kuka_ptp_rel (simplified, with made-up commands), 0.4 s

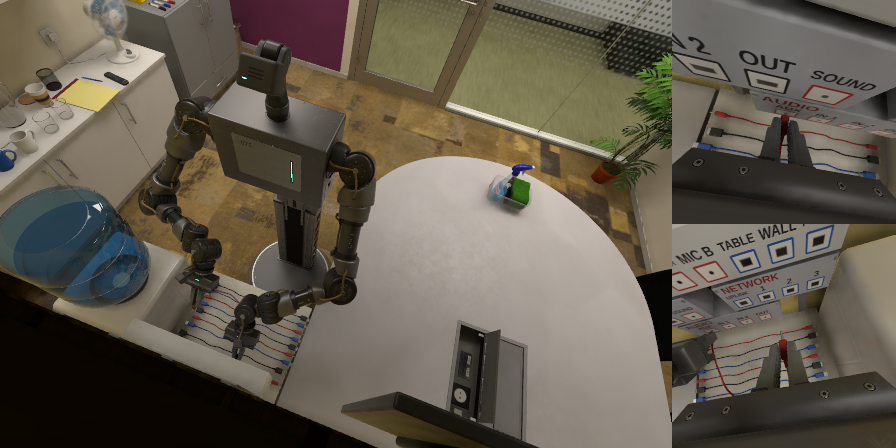R joints 28 26 -65 116 8 -89 61, 504 -124 1009, 64 -2 -77, -3 -100 0, 11. L joints 40 14 -72 78 -17 -65 87, 600 66 909, 61 -1 -79, -1 -100 0, 11. Torso joints 942. Base. Camera 702 331 2128, -52 -8 -85, -32 94 11

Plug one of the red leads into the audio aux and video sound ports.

R: PTP_REL {A1 -0.53, A2 -0.18, A3 0.90, A4 -0.27, A5 0.03, A6 0.29, A7 -0.85}
R: GRIP(0.4)
L: PTP_REL {A1 0.57, A2 -1.03, A3 0.59, A4 -2.57, A5 -0.29, A6 1.34, A7 -0.59}
L: GRIP(0.0)
